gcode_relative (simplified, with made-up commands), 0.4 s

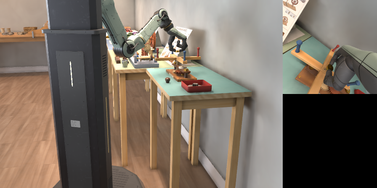R 572 -351 944, -1 1 -100, 40 -91 -1, 10, tips 23 36 128, 24 75 131, 8 54 76, -13 51 67. Base. Camera -1243 -601 1216, 92 25 -29, 26 -97 -1

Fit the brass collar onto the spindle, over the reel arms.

G91 G1 X4.9 Y-1.4 Z-7.6 A0.0 B0.0 C0.0 S0.0
